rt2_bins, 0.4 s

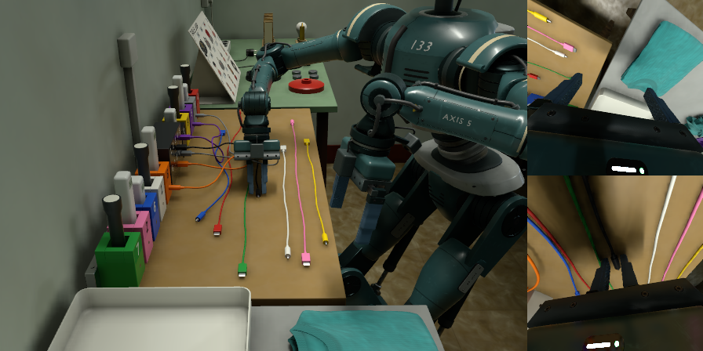R 419 -132 15, 13 33 -94, -94 33 -1, 20. L 428 328 180, 21 -3 -98, 14 99 0, 110. Base. Camera 835 1015 638, -32 -84 -43, -93 36 -2

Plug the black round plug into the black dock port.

0 128 128 128 128 128 128 255 128 128 128 128 128 128 0 128 128 128
